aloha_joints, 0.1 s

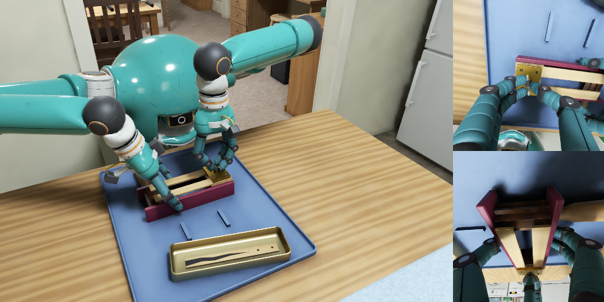R joints 134 90 -83 117 -59 70 58, 481 -163 33, 3 42 -91, -100 6 0, 72, tips 0 -49 145, 12 40 146, -12 40 146. L joints 152 38 -88 85 -62 89 -10, 489 -53 77, 0 -1 -100, 3 -100 1, 3, tips 0 11 145, 12 -10 147, -12 -8 147. Torso joints 236. Base. Camera 1054 -324 531, -73 39 -56, 48 88 -1
[2.658, 0.669, -1.534, 1.488, -1.088, 1.557, -0.178, 0.03, 0.000, 0.011, 0.145, 0.012, -0.010, 0.147, -0.012, -0.008, 0.147, 2.340, 1.571, -1.451, 2.039, -1.038, 1.215, 1.006, 0.57, 0.000, -0.049, 0.145, 0.012, 0.040, 0.146, -0.012, 0.040, 0.146, 0.236, 0.000, 0.000, 0.000]

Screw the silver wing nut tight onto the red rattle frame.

[2.631, 0.667, -1.497, 1.487, -1.112, 1.580, -0.507, 0.00, 0.000, 0.007, 0.145, 0.012, -0.010, 0.146, -0.012, -0.005, 0.147, 2.336, 1.569, -1.455, 2.040, -1.042, 1.212, 1.006, 0.45, 0.000, -0.017, 0.140, 0.012, 0.015, 0.141, -0.012, 0.014, 0.141, 0.236, 0.000, 0.000, 0.000]
